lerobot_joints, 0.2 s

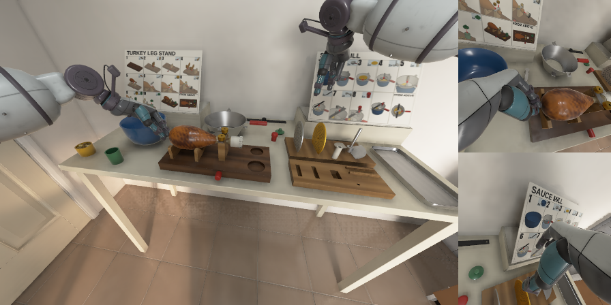R joints 147 45 -94 82 65 -99 81, 889 -369 242, -1 -1 -100, 64 -77 0, 59, tips 21 4 153, 21 112 155, 9 54 93. L joints 130 64 -88 97 113 -62 42, 765 248 106, -35 -61 -71, -93 12 35, 0, tips 21 -55 152, 33 -64 154, 9 -64 153. Torso joints 279. Base. Head 0 36. Camera 266 0 392, 80 0 -59, 0 -100 0
{"right_j1.pos": 147.0, "right_j2.pos": 45.2, "right_j3.pos": -94.3, "right_j4.pos": 82.1, "right_j5.pos": 65.4, "right_j6.pos": -99.3, "right_j7.pos": 80.6, "right_grip.pos": 49, "right_thumb_x.pos": 21.5, "right_thumb_y.pos": 3.7, "right_thumb_z.pos": 153.4, "right_index_x.pos": 20.9, "right_index_y.pos": 111.7, "right_index_z.pos": 154.6, "right_middle_x.pos": 8.8, "right_middle_y.pos": 54.0, "right_middle_z.pos": 93.2, "left_j1.pos": 129.7, "left_j2.pos": 63.6, "left_j3.pos": -88.0, "left_j4.pos": 96.6, "left_j5.pos": 113.2, "left_j6.pos": -61.8, "left_j7.pos": 41.9, "left_grip.pos": 0, "left_thumb_x.pos": 21.2, "left_thumb_y.pos": -54.5, "left_thumb_z.pos": 152.2, "left_index_x.pos": 33.5, "left_index_y.pos": -63.6, "left_index_z.pos": 154.1, "left_middle_x.pos": 8.8, "left_middle_y.pos": -64.1, "left_middle_z.pos": 153.3, "t1.pos": 278.5, "forward.pos": 0.0, "left.pos": 0.0, "turn_left.pos": 0.0, "pan.pos": 0.0, "tilt.pos": 36.5}

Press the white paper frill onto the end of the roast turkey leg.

{"right_j1.pos": 147.0, "right_j2.pos": 45.2, "right_j3.pos": -94.3, "right_j4.pos": 82.1, "right_j5.pos": 65.4, "right_j6.pos": -99.3, "right_j7.pos": 80.7, "right_grip.pos": 49, "right_thumb_x.pos": 21.5, "right_thumb_y.pos": 4.0, "right_thumb_z.pos": 153.4, "right_index_x.pos": 21.0, "right_index_y.pos": 111.9, "right_index_z.pos": 154.6, "right_middle_x.pos": 8.8, "right_middle_y.pos": 53.9, "right_middle_z.pos": 92.5, "left_j1.pos": 129.6, "left_j2.pos": 63.7, "left_j3.pos": -87.8, "left_j4.pos": 96.1, "left_j5.pos": 113.5, "left_j6.pos": -62.0, "left_j7.pos": 41.3, "left_grip.pos": 0, "left_thumb_x.pos": 23.3, "left_thumb_y.pos": -71.4, "left_thumb_z.pos": 145.3, "left_index_x.pos": 30.8, "left_index_y.pos": -54.7, "left_index_z.pos": 150.5, "left_middle_x.pos": 7.7, "left_middle_y.pos": -57.7, "left_middle_z.pos": 149.9, "t1.pos": 278.5, "forward.pos": 0.1, "left.pos": 0.0, "turn_left.pos": 0.0, "pan.pos": 0.0, "tilt.pos": 36.5}
